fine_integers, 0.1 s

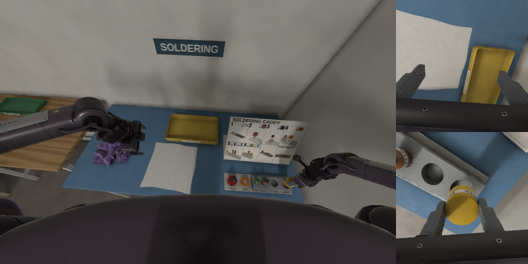R 283 -511 102, 0 0 -100, 54 -84 0, 47. L 419 257 307, 34 0 -94, 94 0 34, 110. Base. Head 0 57. Camera 124 -2 841, 54 0 -84, 0 -100 0
28332,-51082,10240,-30100,-8904,62,4686,41879,25746,30701,20297,20355,3613,11000,0,0,0,12,9996

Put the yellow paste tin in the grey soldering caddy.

28289,-51127,9135,-30139,-8899,5,3711,41919,25782,30676,20283,20351,3588,11000,-13,-4,-1,13,9996
